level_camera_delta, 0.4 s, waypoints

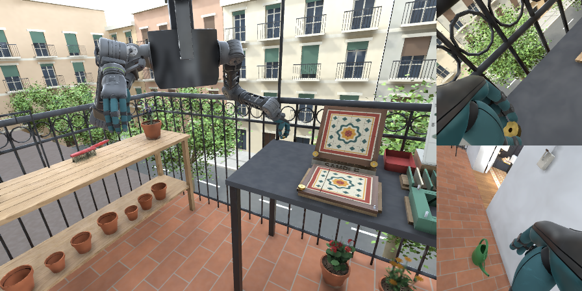R -282 158 630, 0 100 0, 23 0 -97, 96, tips 15 -12 123, 21 106 124, 4 106 125, -13 107 122. L 366 453 1257, 0 100 1, -78 1 -63, 19, tips 16 -30 124, 24 -64 125, 6 -64 125, -10 -42 56. Base. Camera 533, -2 36 93, 100 6 0

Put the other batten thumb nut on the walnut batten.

R500500500500500500500 L484495460500500500486t501481494i499509497m500511496r500500500 B500500500
